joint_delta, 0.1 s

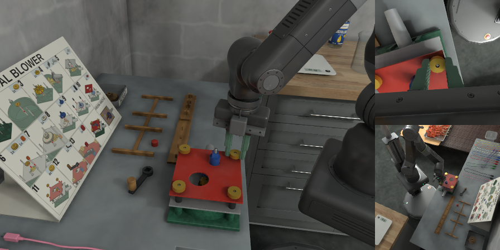R joints -43 25 118 0 37 118, 331 167 100, 0 0 -100, -96 -26 0, 24. Torso joints 472. Base. Camera 145 662 514, 46 -70 -55, -82 -57 3

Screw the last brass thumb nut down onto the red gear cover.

R500501500500500517476 B500500500
